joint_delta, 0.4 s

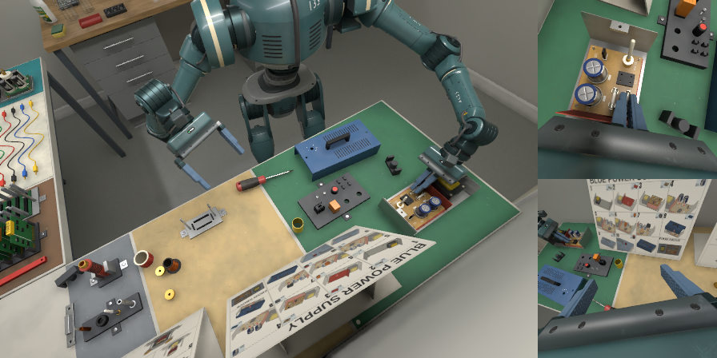R joints 16 45 19 129 -106 93 -5, 431 -295 258, 63 43 -64, 57 -82 1, 110. L joints 55 44 -58 72 -86 70 -61, 561 225 39, 14 -54 -83, -97 -23 -1, 5. Torso joints 443. Base. Camera 800 -251 747, -52 8 -85, 31 95 -9

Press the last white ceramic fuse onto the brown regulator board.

R505501493496498499500500 L492485495476496490487495 B500500500
